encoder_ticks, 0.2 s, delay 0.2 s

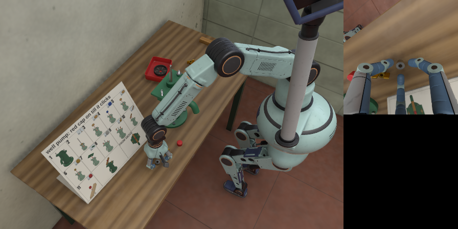R joints -56 53 76 -12 46 33, 306 504 747, 0 -1 -100, 86 51 0, 38, tips 0 -26 146, 23 14 146, -24 14 146. Torso joints 210. Base. Camera -79 982 1897, 32 -50 -80, -84 -54 0
1416,2650,2916,1911,2572,2424,38,0,-26,146,23,14,146,-24,14,146,210,0,0,2048

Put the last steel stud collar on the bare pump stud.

1418,2666,2913,1908,2560,2426,27,0,-20,146,19,11,146,-18,11,146,210,0,0,2048
